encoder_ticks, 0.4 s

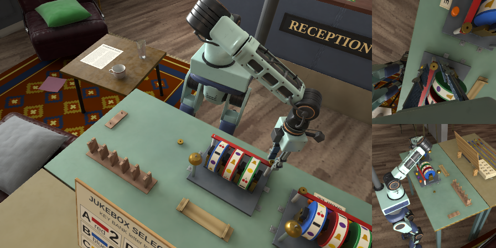R joints -3 58 66 103 -60 63 -28, 362 369 117, 0 1 -100, 87 49 0, 34. Torso joints 424. Base. Camera 941 279 855, -59 -27 -76, -46 88 5
2016,2703,2800,3216,1367,2764,1724,34,424,0,0,2048

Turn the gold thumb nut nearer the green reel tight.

2045,2777,2879,3214,1292,2838,1184,34,424,0,0,2048
